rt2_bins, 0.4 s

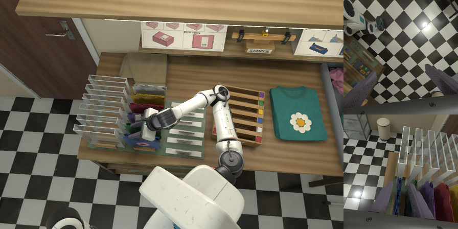R 465 -100 279, 50 36 -79, 58 -81 0, 42. L 259 529 332, 8 -6 -100, -6 100 -6, 128. Base. Camera 109 22 1253, 26 -29 -92, -74 -67 -1

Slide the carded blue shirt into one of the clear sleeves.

0 111 118 100 133 119 128 171 128 128 128 128 128 128 0 128 128 128
